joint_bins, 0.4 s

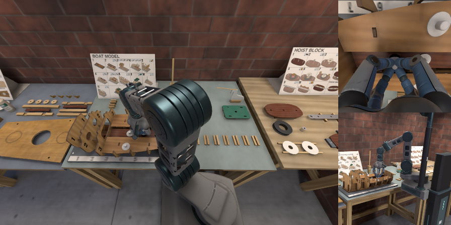R joints -56 17 -4 134 5 46 -9, 380 298 57, 8 0 -100, 71 70 6, 9, tips 0 -14 157, 14 0 157, 0 14 157, -14 0 158. Torso joints 579. Base. Head 0 52. Camera 16 163 665, 62 0 -78, 0 -100 0

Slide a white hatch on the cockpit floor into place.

126 128 124 129 128 131 129 0 128 128 128 128 128 128 128 128 128 128 128 128 128 128 128 128 128 128
